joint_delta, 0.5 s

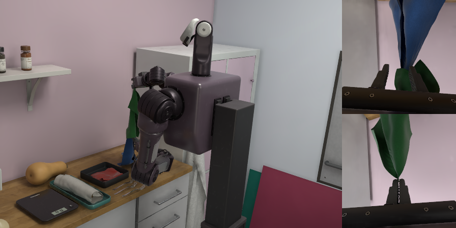R joints 36 18 -27 131 -37 -107 74, 534 -136 1322, 89 -22 -41, 25 97 1, 2. L joints 15 -6 -69 69 50 5 15, 534 -171 1051, 94 -33 12, 33 94 0, 42. Torso joints 877. Base. Camera -739 1156 1708, 60 -75 -27, -77 -64 6

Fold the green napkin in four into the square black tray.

R500501499500500500501501 L519499486487509486518500 B500500500
